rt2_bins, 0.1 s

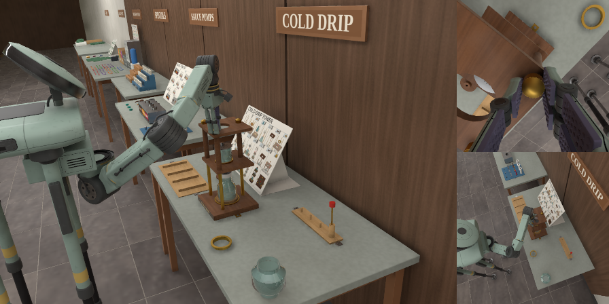R 686 32 391, 5 2 -100, -78 -62 -5, 23. Base. Camera 212 -1287 854, 34 86 -38, 92 -39 -7

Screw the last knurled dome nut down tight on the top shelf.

0 128 128 128 129 128 86 226 128 128 128
